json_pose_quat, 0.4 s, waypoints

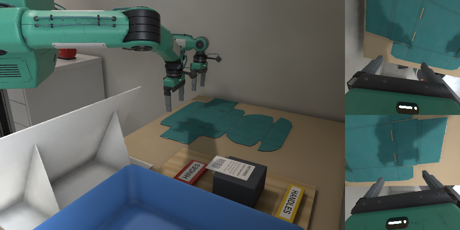R 612 56 98, 4 7 -100, -55 -83 -8, 110. L 761 295 98, -4 -6 -100, -54 -84 8, 110. Base. Camera 463 -1073 511, 11 92 -38, 99 -12 0
{"right": {"position": [0.612, 0.056, 0.098], "rotation": [0.037, -0.957, 0.287, -0.011], "gripper": 0.110}, "left": {"position": [0.761, 0.295, 0.098], "rotation": [0.036, 0.959, -0.282, -0.012], "gripper": 0.110}, "base": [0.000, 0.000, 0.000]}

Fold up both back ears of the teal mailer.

{"right": {"position": [0.611, 0.057, 0.099], "rotation": [0.036, -0.957, 0.287, -0.007]}, "left": {"position": [0.760, 0.296, 0.099]}, "base": [0.011, -0.005, -0.010]}
